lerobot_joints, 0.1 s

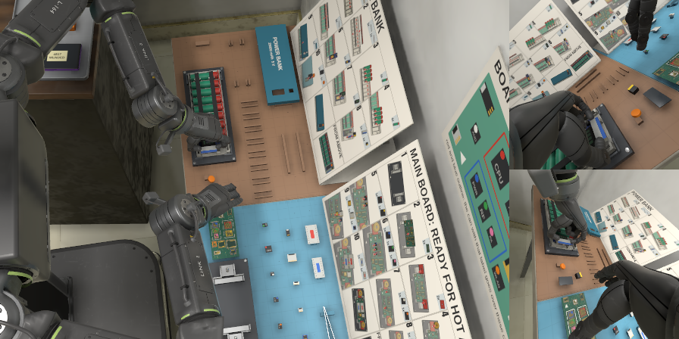R joints 82 29 -102 124 41 -63 68, 412 27 936, 0 0 -100, 76 65 0, 81, tips 13 -10 103, 18 89 104, 3 90 105, -10 90 102, -24 88 86. L joints 77 63 -109 132 24 -63 90, 425 189 884, 1 -6 -100, -100 2 -1, 19, tips 14 -16 91, 14 -60 92, 6 -37 58, -8 -35 51, -18 -33 46. Torso joints 749. Base. Camera 417 -417 2140, 7 39 -92, 99 -16 1
{"right_j1.pos": 82.5, "right_j2.pos": 29.1, "right_j3.pos": -102.0, "right_j4.pos": 124.0, "right_j5.pos": 41.0, "right_j6.pos": -62.7, "right_j7.pos": 67.7, "right_grip.pos": 100, "right_thumb_x.pos": 12.6, "right_thumb_y.pos": -10.4, "right_thumb_z.pos": 103.3, "right_index_x.pos": 17.7, "right_index_y.pos": 89.0, "right_index_z.pos": 104.3, "right_middle_x.pos": 3.4, "right_middle_y.pos": 89.6, "right_middle_z.pos": 105.3, "right_ring_x.pos": -10.5, "right_ring_y.pos": 89.9, "right_ring_z.pos": 102.2, "right_little_x.pos": -23.6, "right_little_y.pos": 87.9, "right_little_z.pos": 85.7, "left_j1.pos": 76.6, "left_j2.pos": 62.9, "left_j3.pos": -109.0, "left_j4.pos": 132.4, "left_j5.pos": 23.9, "left_j6.pos": -63.1, "left_j7.pos": 90.2, "left_grip.pos": 24, "left_thumb_x.pos": 13.9, "left_thumb_y.pos": -16.2, "left_thumb_z.pos": 91.3, "left_index_x.pos": 14.3, "left_index_y.pos": -59.6, "left_index_z.pos": 92.0, "left_middle_x.pos": 5.6, "left_middle_y.pos": -36.9, "left_middle_z.pos": 57.5, "left_ring_x.pos": -8.0, "left_ring_y.pos": -34.5, "left_ring_z.pos": 51.1, "left_little_x.pos": -18.0, "left_little_y.pos": -33.3, "left_little_z.pos": 46.5, "t1.pos": 748.8, "forward.pos": 0.0, "left.pos": 0.0, "turn_left.pos": 0.0}

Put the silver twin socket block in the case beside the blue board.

{"right_j1.pos": 82.5, "right_j2.pos": 29.1, "right_j3.pos": -102.0, "right_j4.pos": 124.0, "right_j5.pos": 41.0, "right_j6.pos": -62.7, "right_j7.pos": 67.7, "right_grip.pos": 100, "right_thumb_x.pos": 12.5, "right_thumb_y.pos": -10.3, "right_thumb_z.pos": 103.3, "right_index_x.pos": 17.8, "right_index_y.pos": 89.0, "right_index_z.pos": 104.3, "right_middle_x.pos": 3.3, "right_middle_y.pos": 89.6, "right_middle_z.pos": 105.3, "right_ring_x.pos": -10.6, "right_ring_y.pos": 89.9, "right_ring_z.pos": 102.2, "right_little_x.pos": -23.7, "right_little_y.pos": 87.8, "right_little_z.pos": 85.8, "left_j1.pos": 74.1, "left_j2.pos": 68.9, "left_j3.pos": -107.5, "left_j4.pos": 131.0, "left_j5.pos": 23.5, "left_j6.pos": -48.8, "left_j7.pos": 92.3, "left_grip.pos": 19, "left_thumb_x.pos": 13.7, "left_thumb_y.pos": -18.2, "left_thumb_z.pos": 90.4, "left_index_x.pos": 14.2, "left_index_y.pos": -56.5, "left_index_z.pos": 91.3, "left_middle_x.pos": 5.5, "left_middle_y.pos": -36.9, "left_middle_z.pos": 58.2, "left_ring_x.pos": -8.0, "left_ring_y.pos": -34.6, "left_ring_z.pos": 50.9, "left_little_x.pos": -17.7, "left_little_y.pos": -33.2, "left_little_z.pos": 46.9, "t1.pos": 748.8, "forward.pos": -0.1, "left.pos": -0.2, "turn_left.pos": 0.0}
